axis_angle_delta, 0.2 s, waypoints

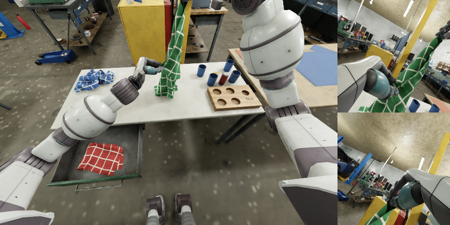R 783 -126 1330, 68 39 -63, 54 31 78, 0, tips 21 55 153, 33 65 154, 5 63 156. L 707 -12 1077, 43 -81 -40, -90 -34 -27, 0, tips 22 -49 154, 29 -65 156, 6 -62 154. Base. Camera 179 -6 1445, 55 -5 -84, -9 -100 0

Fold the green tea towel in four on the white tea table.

right position: 1.0 -1.0 0.7; rotation: 0.00 0.00 -1.00 3.0; gripper: 0.0; thumb: 0.4 3.0 -1.4; index: -0.4 -1.7 -0.8; middle: 0.1 -1.3 -0.7
left position: -0.7 0.5 2.5; rotation: 0.97 -0.23 -0.07 7.1; thumb: 0.3 -3.3 -1.5; index: 0.0 2.4 -1.1; middle: 0.1 0.9 -0.5
base: 0.0 0.0 0.0
